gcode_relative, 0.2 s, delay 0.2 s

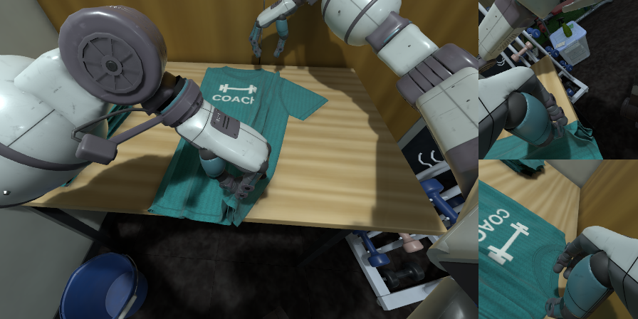R 855 -514 96, 3 -4 -100, 66 75 -1, 47, tips 21 24 152, 30 91 155, 6 91 155. L 401 -124 108, 0 0 -100, 56 83 0, 0, tips 19 -51 152, 30 -64 155, 6 -59 152. Base. Head -30 52. Camera 243 -38 420, 53 -31 -79, -50 -87 0

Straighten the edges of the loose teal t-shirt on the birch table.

T1 G91 G1 X-8.2 Y-4.9 Z-8.5 A-0.2 B0.0 C-1.4 S46.3
T2 G91 G1 X0.0 Y0.0 Z0.0 A0.0 B0.0 C0.0 S0.2
